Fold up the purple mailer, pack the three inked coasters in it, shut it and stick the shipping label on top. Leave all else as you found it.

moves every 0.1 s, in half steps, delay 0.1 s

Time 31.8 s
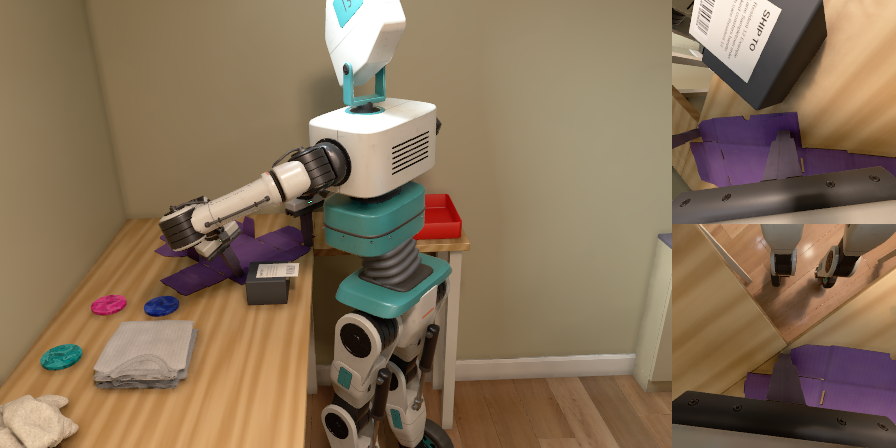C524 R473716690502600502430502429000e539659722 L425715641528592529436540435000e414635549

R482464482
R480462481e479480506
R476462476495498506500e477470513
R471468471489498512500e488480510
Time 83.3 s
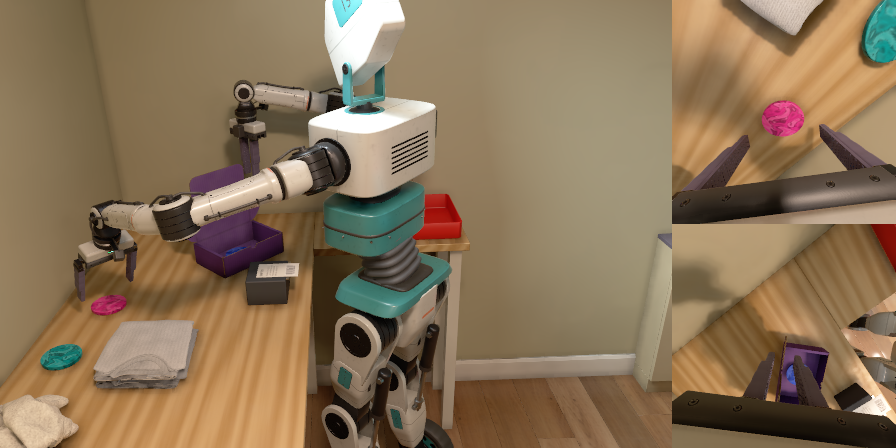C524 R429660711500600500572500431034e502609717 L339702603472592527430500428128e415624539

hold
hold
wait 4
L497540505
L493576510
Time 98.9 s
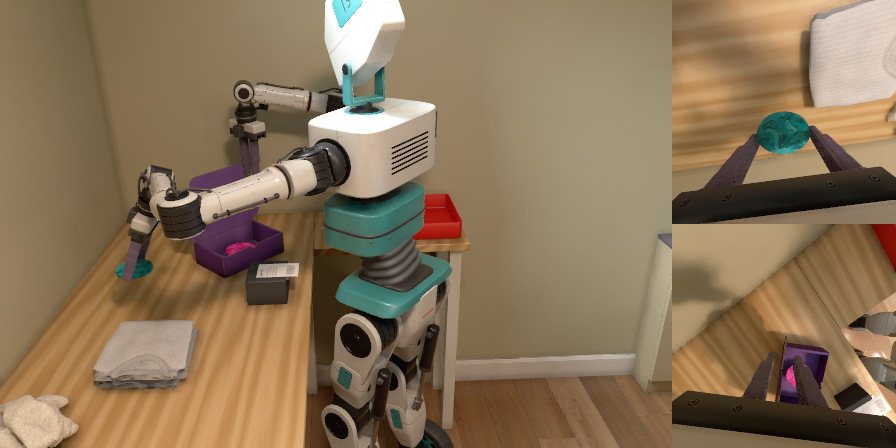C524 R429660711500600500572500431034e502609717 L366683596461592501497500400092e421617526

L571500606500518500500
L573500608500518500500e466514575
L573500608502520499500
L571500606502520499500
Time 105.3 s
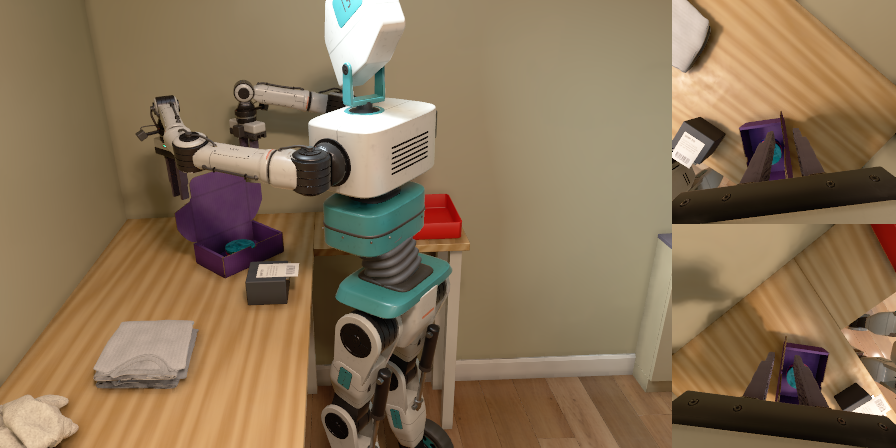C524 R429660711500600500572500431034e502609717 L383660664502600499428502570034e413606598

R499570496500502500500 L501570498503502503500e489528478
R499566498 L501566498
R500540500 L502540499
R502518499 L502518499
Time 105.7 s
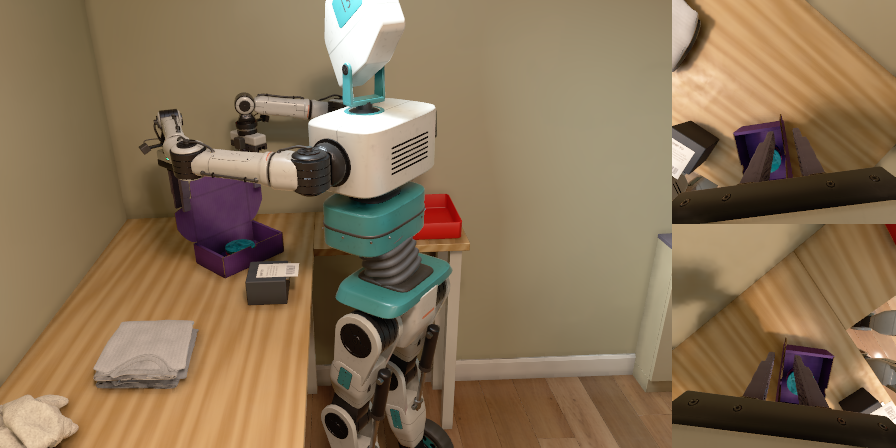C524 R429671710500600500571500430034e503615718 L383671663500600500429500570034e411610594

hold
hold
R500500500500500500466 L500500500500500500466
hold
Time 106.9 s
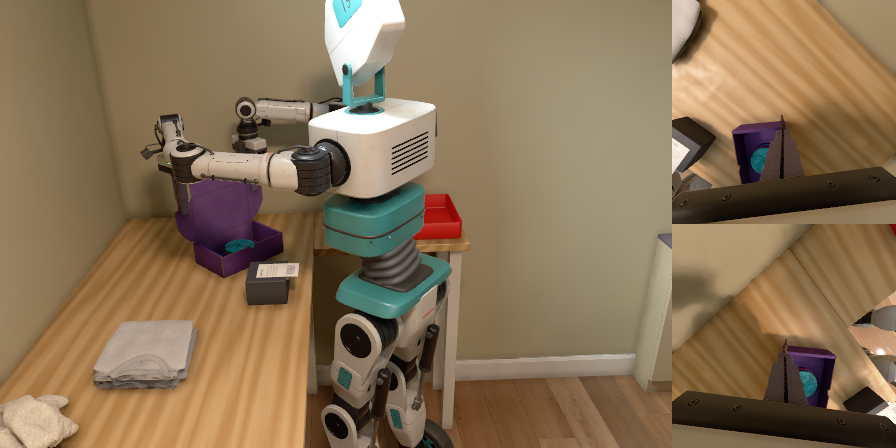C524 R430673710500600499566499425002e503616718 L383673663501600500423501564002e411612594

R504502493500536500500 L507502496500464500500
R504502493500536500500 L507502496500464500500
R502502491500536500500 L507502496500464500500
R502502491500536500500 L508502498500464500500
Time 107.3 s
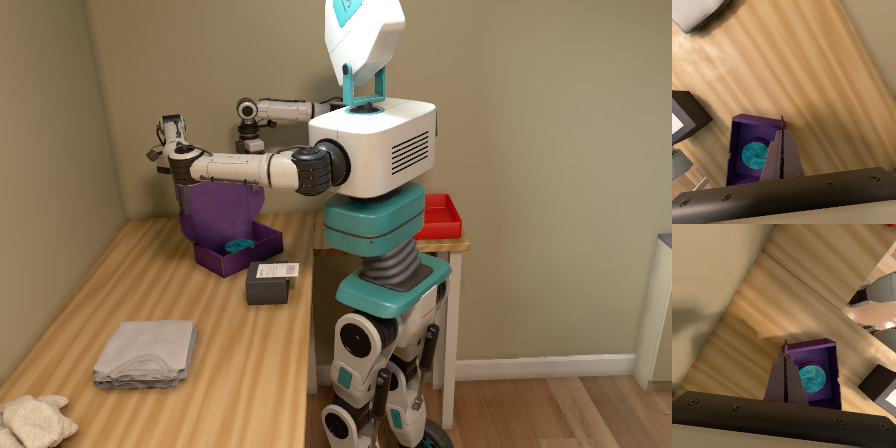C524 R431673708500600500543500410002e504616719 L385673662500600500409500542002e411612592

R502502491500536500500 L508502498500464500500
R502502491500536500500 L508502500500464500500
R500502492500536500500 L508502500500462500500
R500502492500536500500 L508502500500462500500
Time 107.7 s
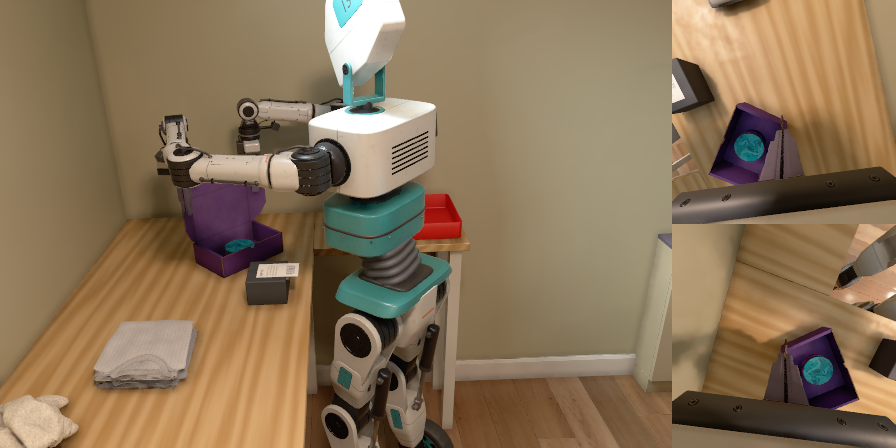C524 R431673707500600500517500402002e505617719 L387673661500600500401500516002e410613591

R500502492500536500500 L508502500500464500500e498494499
R498502492500536500500 L509502502500464500500
R498502492500536500500e498494499 L509502502500464500500
R497502490500536500500e497496497 L509502502499464498500
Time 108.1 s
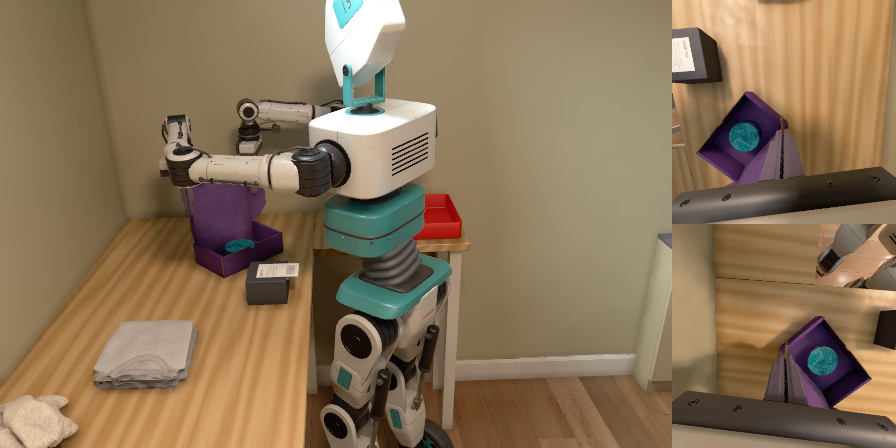C524 R432673705500600500490500400002e504619719 L389673661500600500401500488002e410613590

R497502490502536499500e499500496 L509502502500466500500
R502504487506532507500e506508507 L512504499506468507500
R508506483512528513500 L517508493514472511500
R511508480513526517500 L520508490516474512500
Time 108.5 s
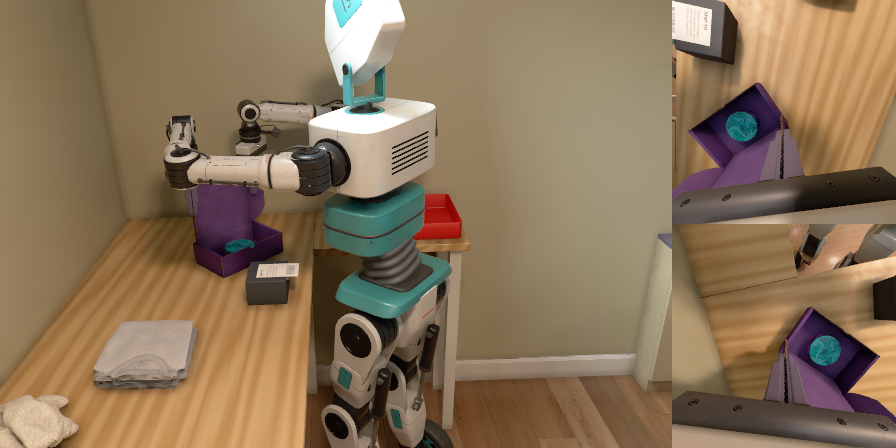C524 R432674702497600503465502406002e505618719 L391674661496600503407498464002e409613587

R511508480511524518500 L519510488516476512500
R509510481511524518500 L520510490516476512500
R509510481509524518500 L520512490517474510500
R507510481509524518500 L518512491519474509500
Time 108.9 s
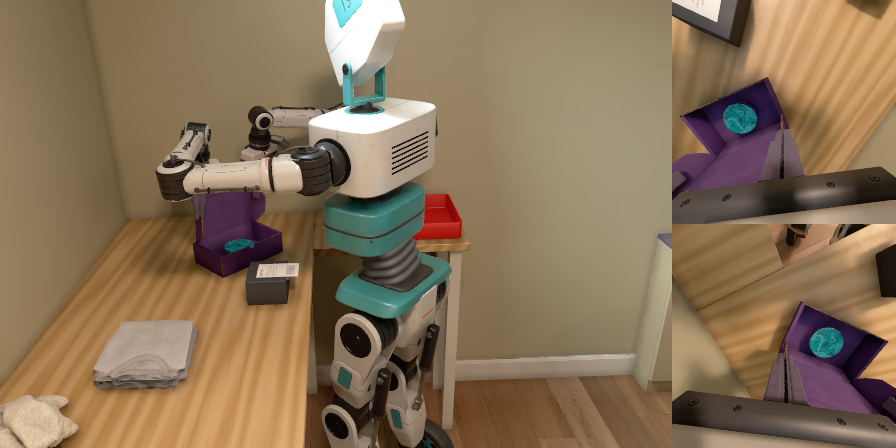C524 R434675698485598515448505415002e509622723 L395675659485598515416495446002e408615575

R508512483510524520500 L519512492519476509500
R508512483508524521500 L517514493519476509500
R507512481506524521500 L519514492521476506500
R508512483506524521500 L517514493521478506500
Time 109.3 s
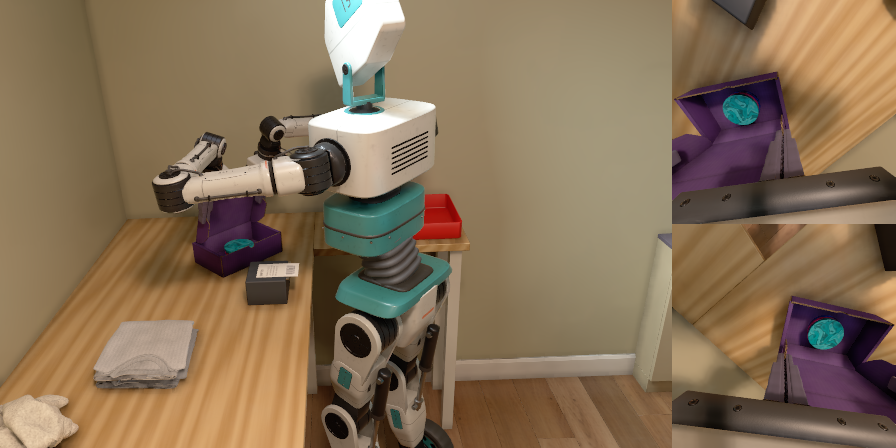C524 R436678694473593526432501426002e511625724 L399678657473593526428499431002e408619566

R508514483508522521500e499512496 L517516493521480508500
R512518484513514523500 L516520489522486512500
R514524483519504523500 L516526485523496520500
R516528483526498524500 L516528483522502525500
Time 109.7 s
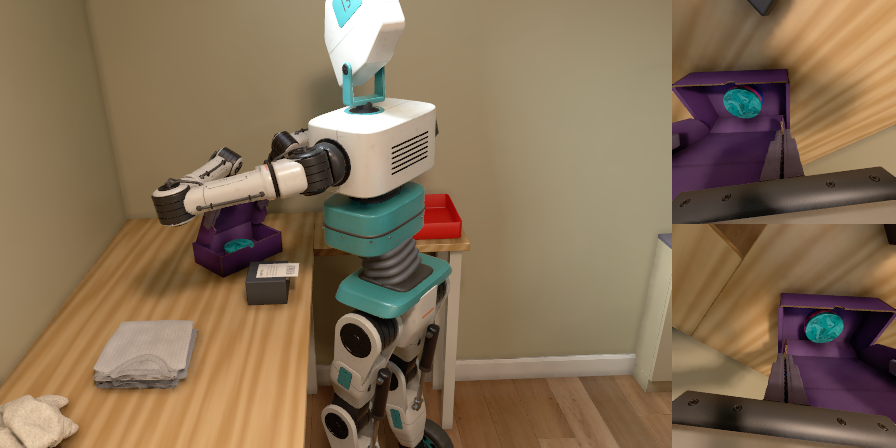C524 R438682691461584539424494435002e512629723 L402681655461584538437506423002e409623558

R516528485525496522500 L514530483522502525500
R513528488525496520500 L513530486519502523500
R511526488524496518500 L509528489517502524500
R510524491520498517500 L508526491514504521500
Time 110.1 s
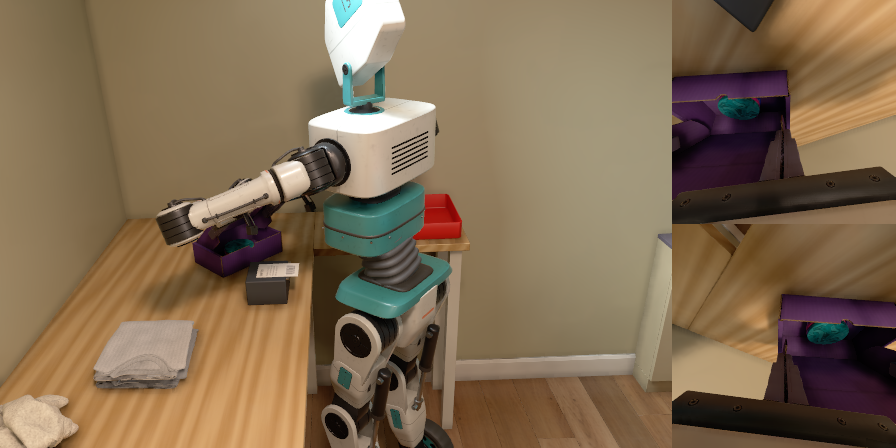C524 R441688688447566553427495432002e511635720 L406687651446566553434506425002e413631548

R507520494517498514500e489514482 L505522494511504518500
R503512497 L503512497
R499504498502498501500 L500504500501500502500
hold
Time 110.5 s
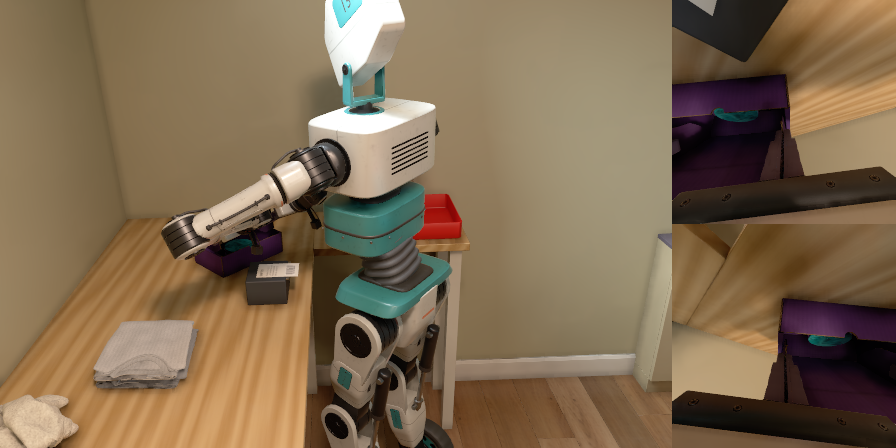C524 R443691687441556558428496431002e509639716 L407691650441555559432505427002e417637544

hold
L501500502498500499510
hold
hold
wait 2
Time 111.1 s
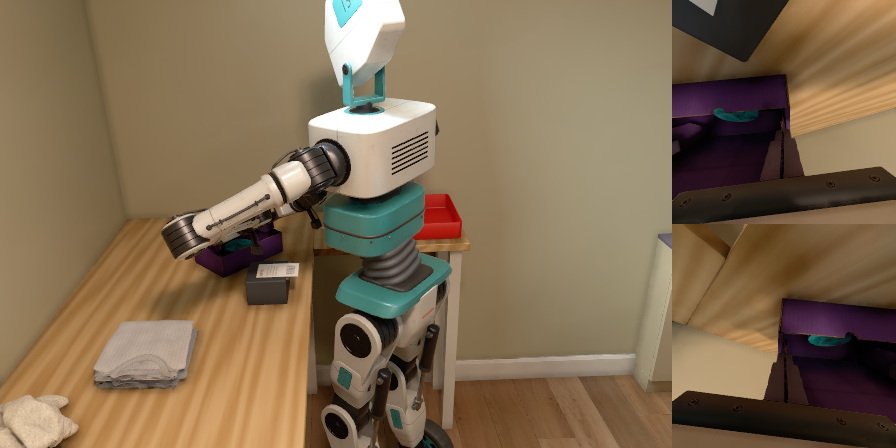C524 R443691687441556558428496431002e509639716 L407691650441555559432505427011e417637544

L498500501
L501496498
L515480481497504503500e500484487
L527464463493506506500e502474472
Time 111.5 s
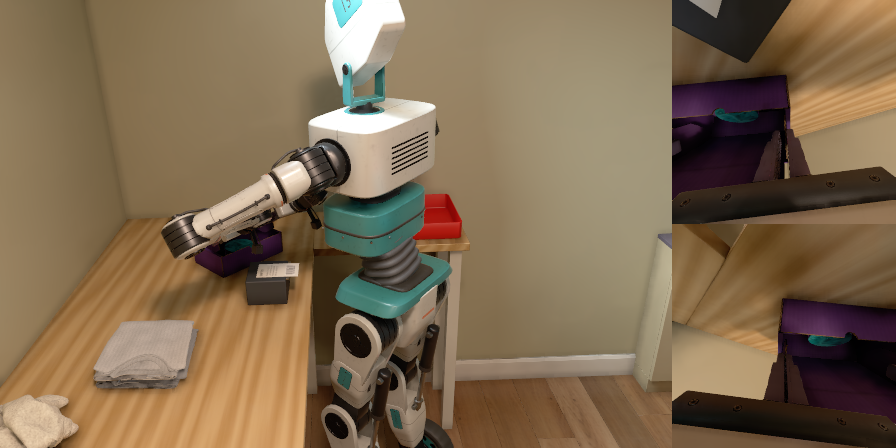C524 R443691687441556558428496431002e509639716 L407690650441556558432504427012e417637544

R500500500 L505470455e510470455
L476486459e513464450
L469492480494500493500e504466472
L477490500485500486500
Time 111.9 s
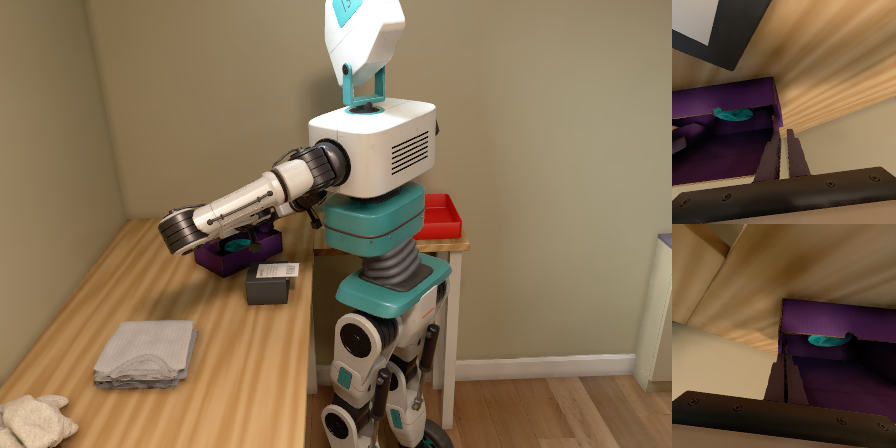C524 R443691687441556558428496431002e509639716 L407685641441557558430500428012e418630535

L481486512480500481500
L479484514477500478500
L477482513474500474500
L479482514476500474500
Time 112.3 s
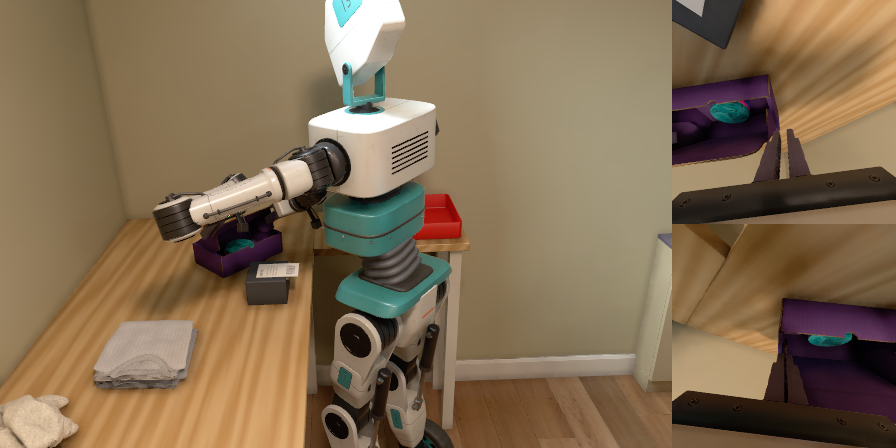C524 R443691687441556558428496431002e509638716 L402682643451573548430500429012e415624538

L481484514476500474500
L484484515476500474540
L497490526476500476540
L513498538476500476540
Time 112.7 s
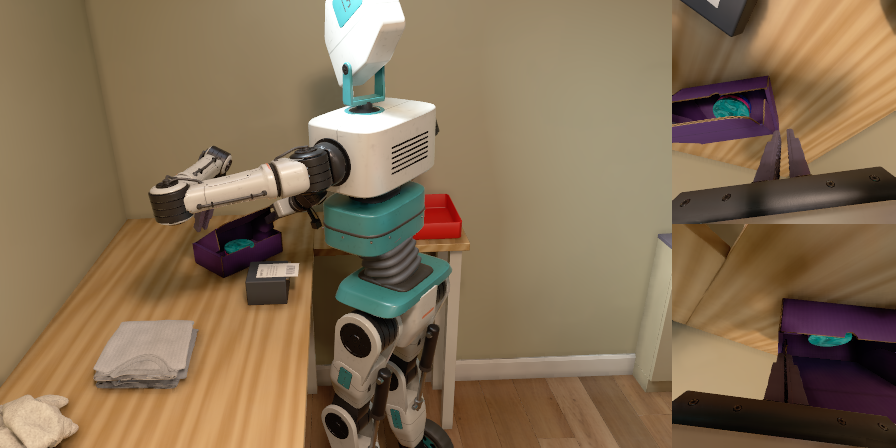C524 R443691687441556558428496431002e509639716 L398678647467589533430500429012e411619549

L527502548476500476540e484484603
L534504553476500476540
L537506554474500476540
L537506556476500476540
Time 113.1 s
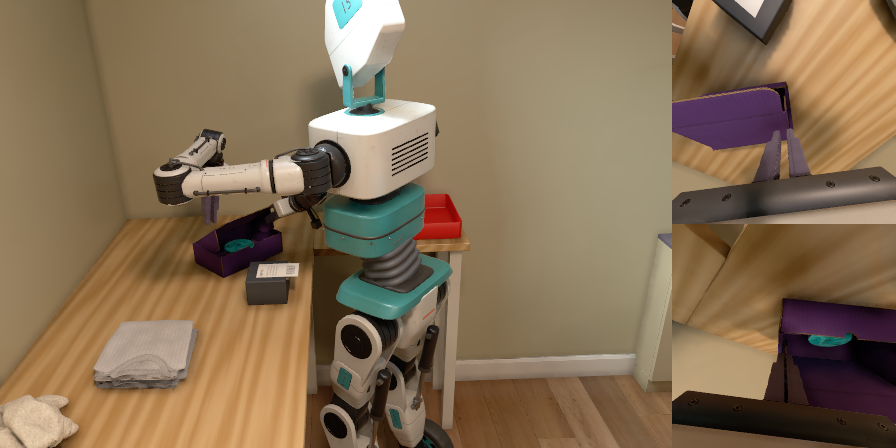C524 R443691687441556558428496431002e508639716 L404678658485598515430500429016e407616570

L542512559482500480540
L547520559485498486522
L545526555491498492500
R500500500500500500510 L539526547496500495500
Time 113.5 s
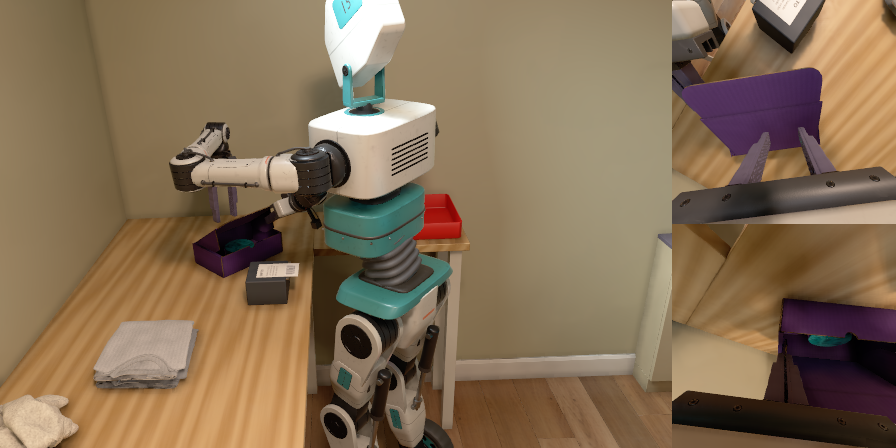C524 R443691687441556558428496431002e509639717 L414682671499600501430500429062e411617593

L522524527499500498500
R503498497 L507522510
R520480484503498497500
R538464472505494494500
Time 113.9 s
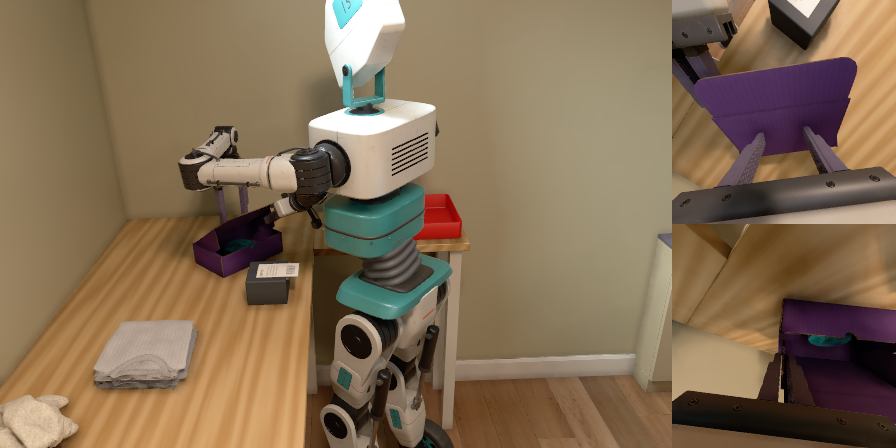C524 R444690686441556558428497431012e508639716 L418686676500600500430500429070e414619601

R542470494e505484509
R540486524501500498500
R527488528495500491500
R512482513487500485500
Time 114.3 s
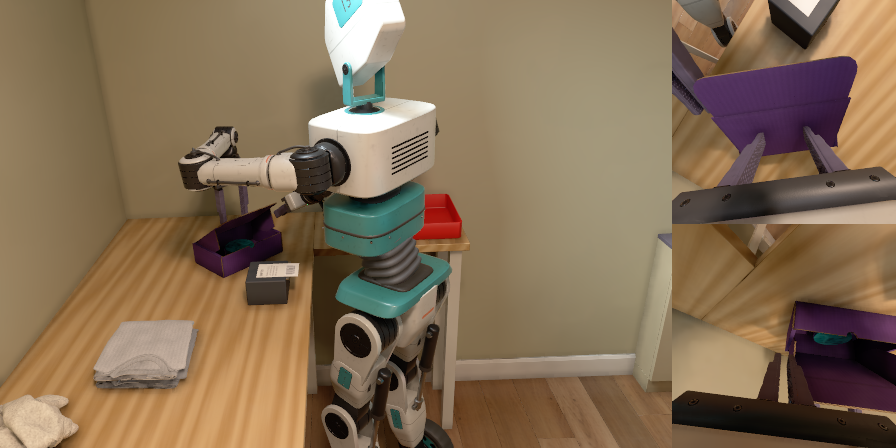C524 R453685686442557557430500429012e510636719 L418686676500600500430500429070e414619601

R506474505481500478500
R506470505476500476500e516458527
R507468504476502476500e510438528
R508466500476502476500e509436524
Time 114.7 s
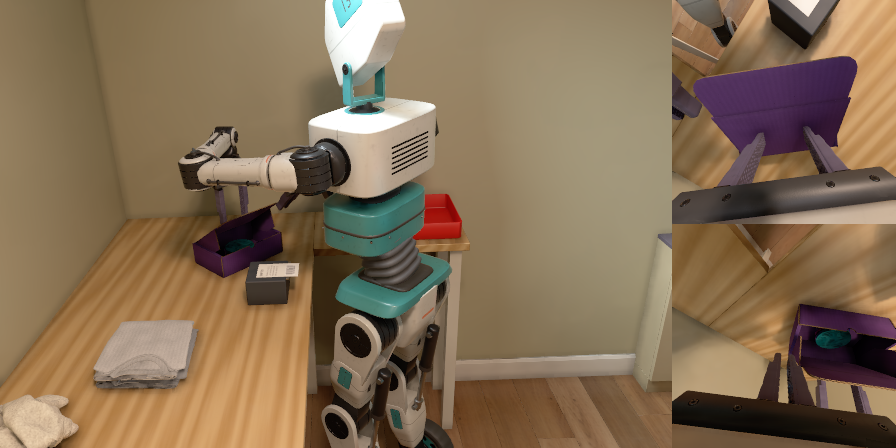C524 R454679688452574547430500428012e514630725 L418686676500600500430500429070e414619600

R508462483476500476500e500434513
R506458465476500476500e485424498
R506456448476500476500e475424486 Le499502498
R501458439479500479538e467444474
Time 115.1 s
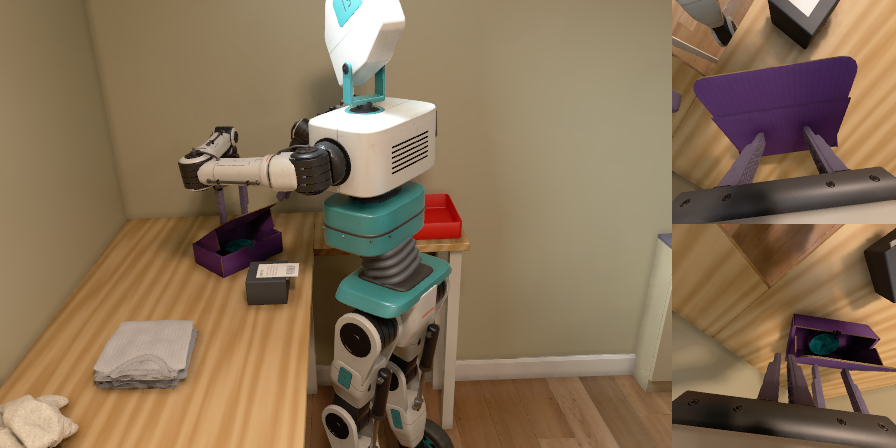C524 R455670683467588533430500429012e514615727 L418686676500600500430500429070e414619600

R480478433494500493500e452452458
R459500431509500508500e435456434
R445514426518500518500
R439514428521500521500 L500502500
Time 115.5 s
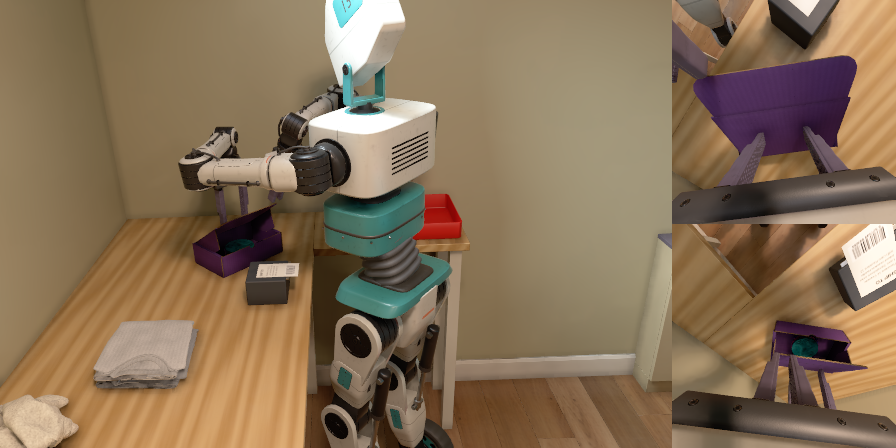C524 R450667668468589532430501429028e503604718 L418686676500600500430500429070e414619600

R445514435519500522500
R457512446516498518500
R476508469 L500502500
R491502490501500504500
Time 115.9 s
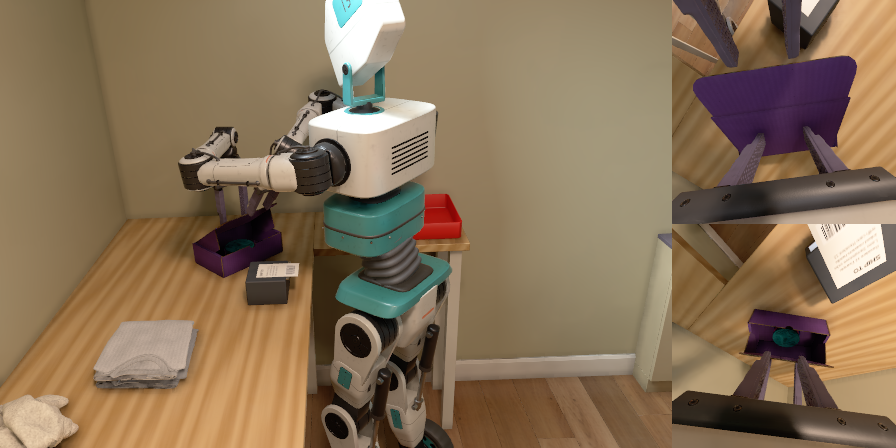C524 R439669655457579543430501429050e490604698 L418686675500600500430500429070e414619600

hold
hold
R494508508
R489516514 L497500503502500499500
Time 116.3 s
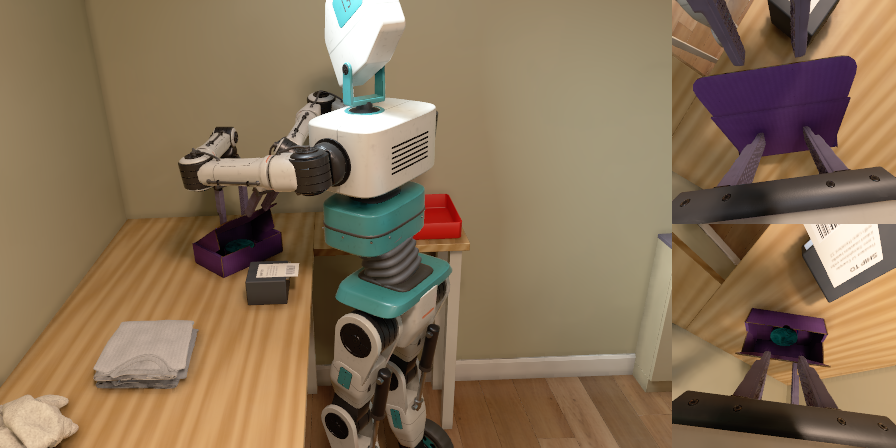C524 R438670655456579543430500429050e489604696 L418686675500600500430500429070e414619600

R489514512 L477494521509500495500
R493508506 L456492542519502492500
L444508556524502491500
L439530562528502488500
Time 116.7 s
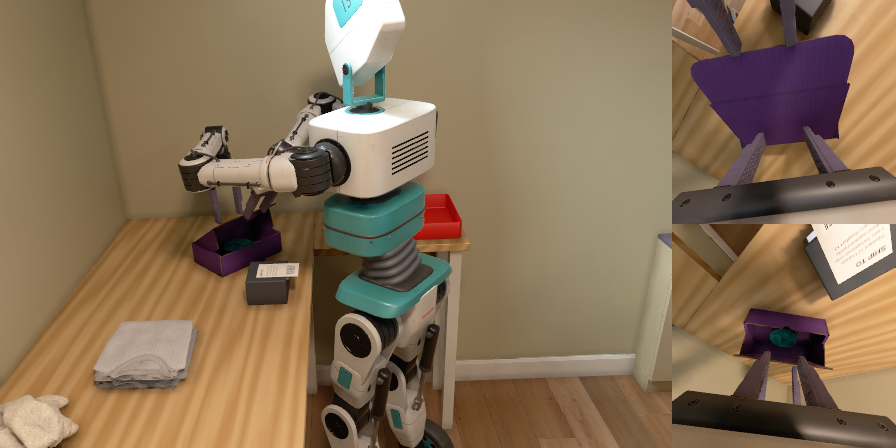C524 R437672657456579543430500429050e489606698 L412686682504599509430509430070e414620600

L449554553524500491500e510530512
L463572536519500494500
L481576520512500497500
L497570505
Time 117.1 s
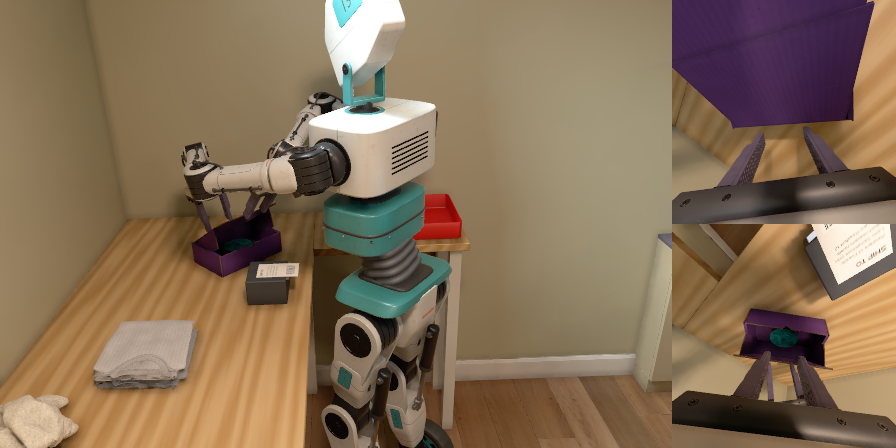C524 R437672657456579543430500429050e489606698 L402698691511596524431525433070e417627603

L505544496502500501500
R498504501 L508518491
R500510500 L506504492
R501516498e499498498 L506502492
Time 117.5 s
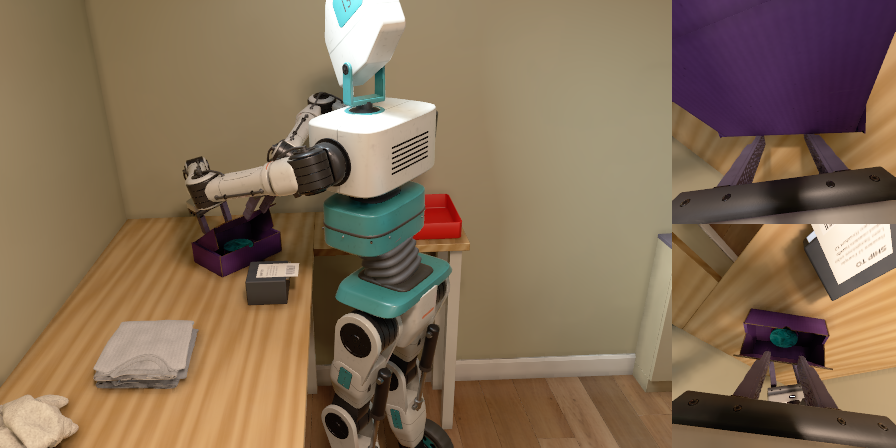C524 R437672656456579543430500429050e489606698 L403706691511596526430526433070e418632602

R501522498e499502498 L508502491
R500526500 L510502491e496496495
R497526503 L512502490
R495526506 L514502490
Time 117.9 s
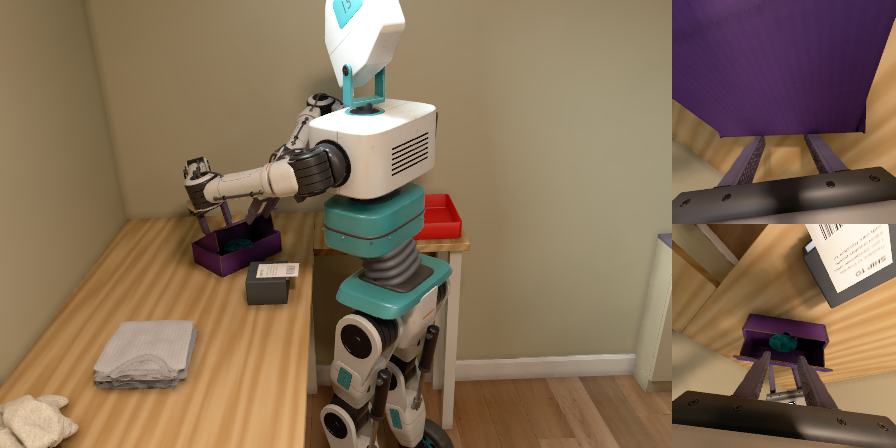C524 R438676655456579543430500429050e489606696 L403706690510596527430526433070e417632601

R495526506
R494524508 L512504490
R492524509 L510504493
R491524511
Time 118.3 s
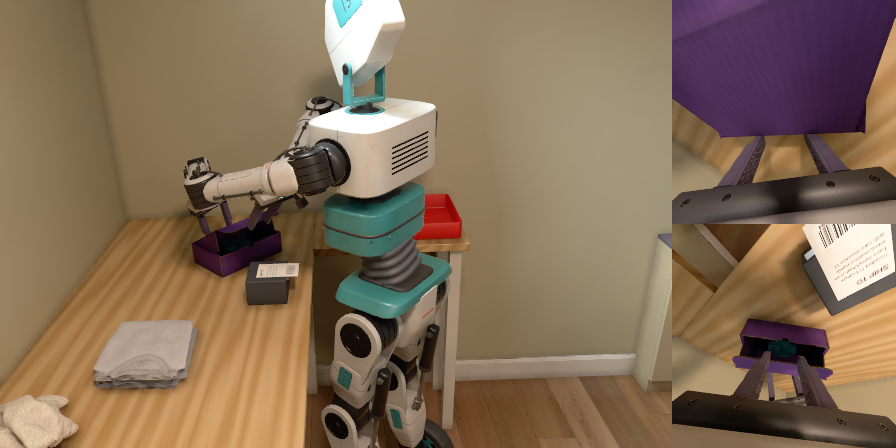C524 R439680654457579543430500429050e488608695 L403706690510596527430526434070e417632600

R489526512 L508504493
R491526511 L507504496
R489528512
R486528515499500498500
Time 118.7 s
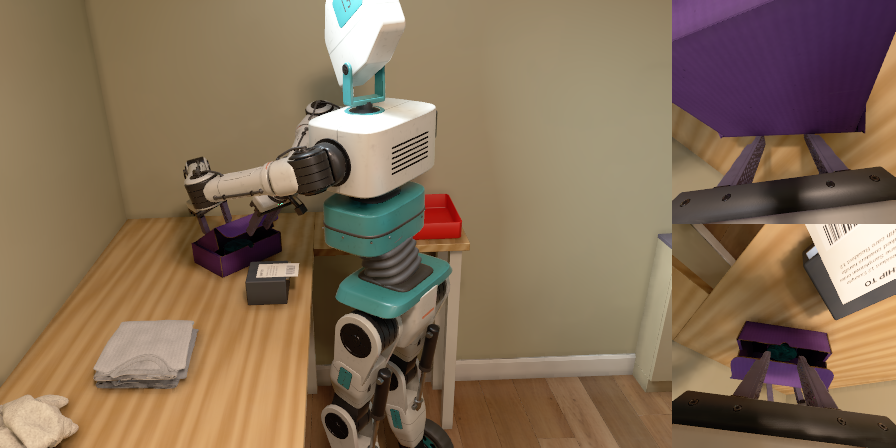C524 R438685655456579543430500429050e488611695 L403706690510596526430526433070e417632601

R486528517491500492500
R486528515482500482500
R484526517478500475500
R484522517476500474500
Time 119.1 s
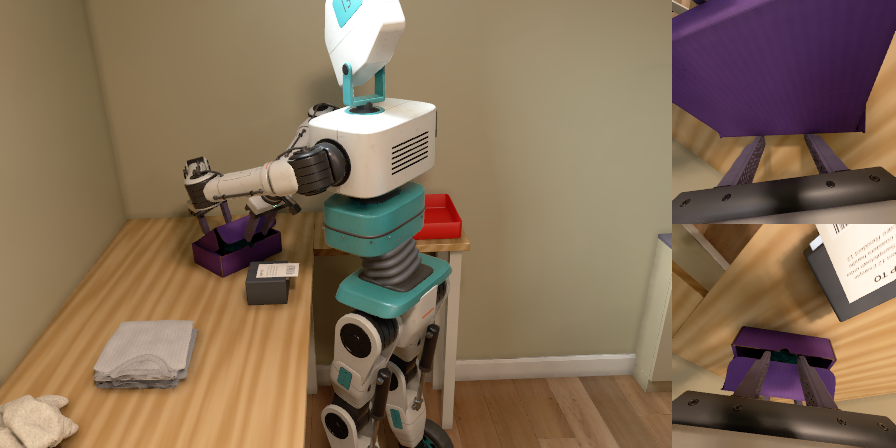C524 R435691658464586535430500428050e490614699 L403706690511596526430526433070e417632601

R486518517474500474500
R487516514474502474500
R492516509476502474500
R495514504476500476500
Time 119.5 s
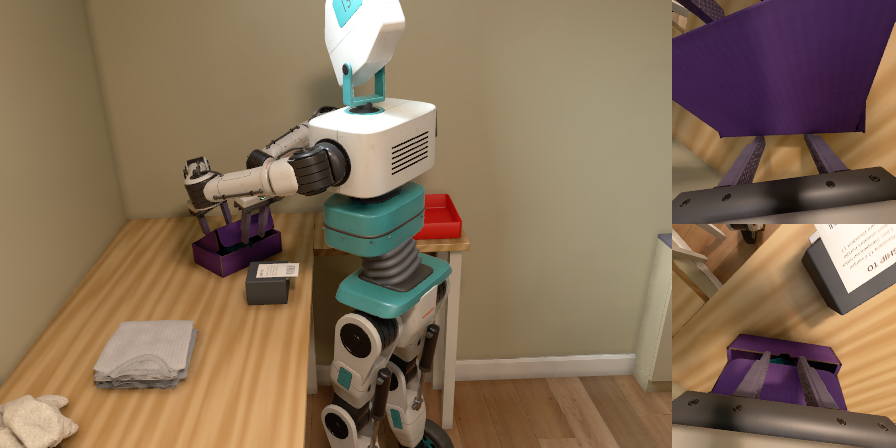C524 R433695660483597518430501429050e493618704 L403706690511596526430526433070e417632601

R500518500477500480500
R502522499483500484500e501516498
R502524499491500490500e498510494
R499518498
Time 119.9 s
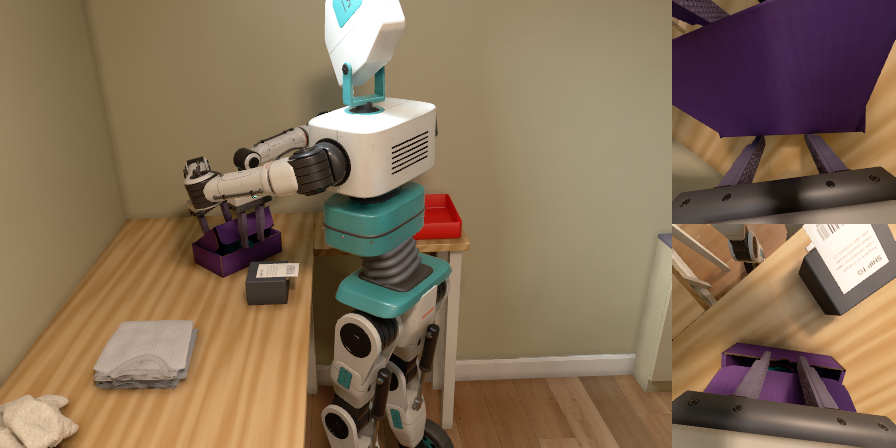C524 R433699660497600503430500429050e494622704 L403706690511596526430526433070e417632601

R499512498
hold
hold
L499480498497500490460
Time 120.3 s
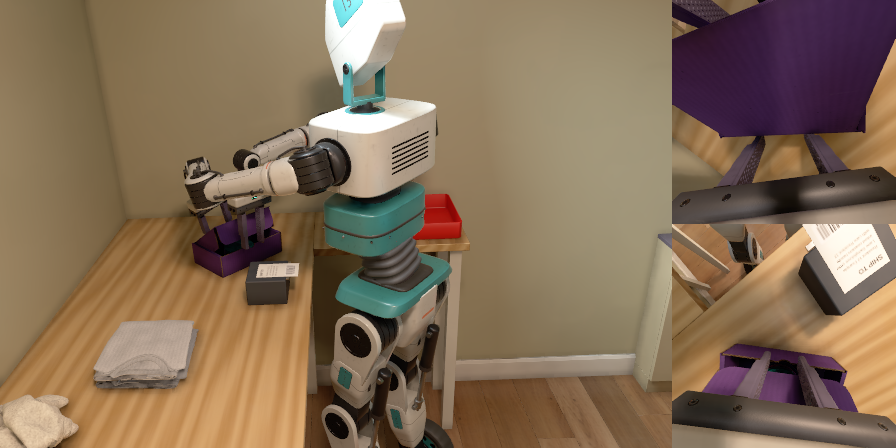C524 R433700660497600503430500429049e494623704 L403706690511596526430526433070e417632601

L493458496497500482460
L489438491499500475460
L492436481498500471500
L503442468498500471500
